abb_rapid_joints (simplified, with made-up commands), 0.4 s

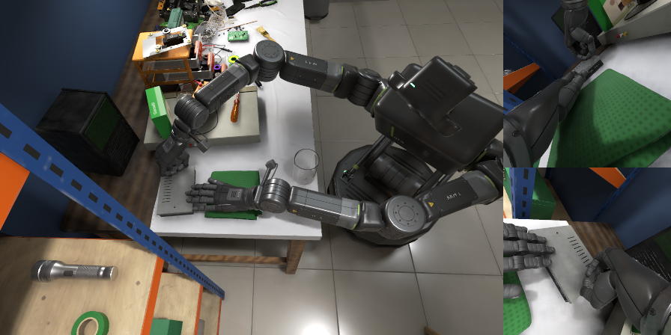R joints 145 51 -115 62 93 -56 22, 765 -445 776, 5 0 -100, 98 -17 5, 0, tips 17 36 106, 19 54 107, 6 43 66, -9 40 59, -21 40 54. L joints 118 -18 -82 40 77 -36 7, 721 -287 728, 23 -30 -93, -55 74 -38, 30, tips 56 -104 75, 27 -143 96, 4 -154 101, -18 -145 97, -39 -121 88. Torso joints 21. Camera 847 72 1530, -30 -42 -86, -74 67 -7
T_ROB_R: MoveAbsJ [144.9,50.6,-115.1,61.9,93.0,-56.5,21.8], v10, fine, tool0;
T_ROB_R: g_MoveTo 0.0;
T_ROB_R: Set_thumb [17.5,36.3,105.6];
T_ROB_R: Set_index [18.9,54.1,107.4];
T_ROB_R: Set_middle [6.3,43.4,66.2];
T_ROB_R: Set_ring [-9.4,39.8,58.7];
T_ROB_R: Set_little [-21.2,39.8,53.5];
T_ROB_L: MoveAbsJ [117.8,-18.0,-81.9,39.6,77.2,-35.7,6.7], v10, fine, tool0;
T_ROB_L: g_MoveTo 30.1;
T_ROB_L: Set_thumb [55.8,-103.6,74.9];
T_ROB_L: Set_index [26.7,-143.3,96.2];
T_ROB_L: Set_middle [4.2,-154.0,101.0];
T_ROB_L: Set_ring [-17.7,-145.1,97.3];
T_ROB_L: Set_little [-39.2,-121.2,87.6];
Set_torso [21.2];

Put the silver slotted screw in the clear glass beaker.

T_ROB_R: MoveAbsJ [146.1,50.2,-116.1,61.4,94.0,-56.8,21.2], v20, fine, tool0;
T_ROB_R: Set_thumb [17.6,38.6,105.1];
T_ROB_R: Set_index [19.2,50.9,106.2];
T_ROB_R: Set_middle [6.3,44.4,65.0];
T_ROB_R: Set_ring [-10.4,40.8,58.4];
T_ROB_R: Set_little [-20.8,39.8,53.4];
T_ROB_L: MoveAbsJ [118.0,-18.2,-81.8,39.4,77.5,-36.4,6.6], v10, fine, tool0;
T_ROB_L: g_MoveTo 28.2;
T_ROB_L: Set_thumb [55.5,-103.5,74.2];
T_ROB_L: Set_index [26.7,-143.3,97.2];
T_ROB_L: Set_middle [4.3,-150.2,105.3];
T_ROB_L: Set_ring [-17.6,-143.8,98.7];
T_ROB_L: Set_little [-39.2,-120.2,87.6];
